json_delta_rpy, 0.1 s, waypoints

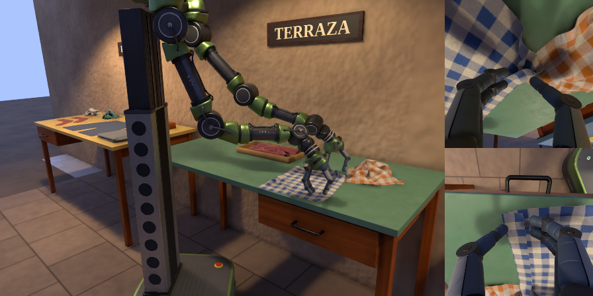R 615 -187 842, 9 -6 -99, -85 51 -11, 35, tips 0 -27 145, 12 25 146, -12 25 147. L 738 48 847, 19 -13 -97, 98 12 17, 35, tips 0 26 145, 12 -25 147, -12 -26 146. Base. Camera 410 -1423 1355, -13 96 -26, 99 12 -4

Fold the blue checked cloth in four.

{"right": {"position": {"x": -11.2, "y": 8.7, "z": 20.0}, "rotation": {"roll": 0.0, "pitch": 0.1, "yaw": 0.0}, "thumb": {"thumb_x": 0.0, "thumb_y": -0.5, "thumb_z": 0.0}}, "left": {"position": {"x": -11.2, "y": 8.7, "z": 20.0}, "rotation": {"roll": -0.4, "pitch": -0.6, "yaw": 0.0}, "thumb": {"thumb_x": 0.0, "thumb_y": 0.7, "thumb_z": 0.0}, "index": {"index_x": 0.0, "index_y": -0.9, "index_z": -0.1}, "middle": {"middle_x": 0.0, "middle_y": -0.5, "middle_z": 0.4}}, "base": {"forward": -0.1, "left": 0.6, "turn_left": 0.0}}
